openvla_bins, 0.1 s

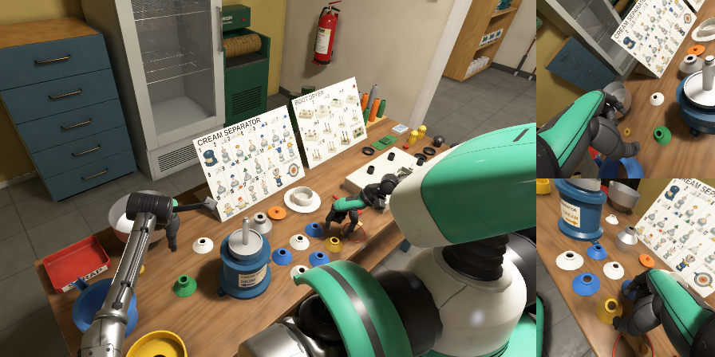R 230 168 1065, -14 89 43, -94 -26 23, 27, tips 15 18 124, 16 77 126, 6 44 74, -10 40 66, -21 39 60. L -224 133 768, -6 77 64, 23 64 -74, 36, tips 15 -11 125, 15 -82 125, 6 -43 74, -10 -40 66, -22 -39 60. Camera 1586, 6 -77 -64

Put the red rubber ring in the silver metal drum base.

136 121 135 129 131 130 73 128 128 128 128 128 128 128 128 128 128 128 128 128 128 128 128 128 128 128 128 128 98 128 128 128 128 128 128 128 128 128 128 128 128 128 128 128
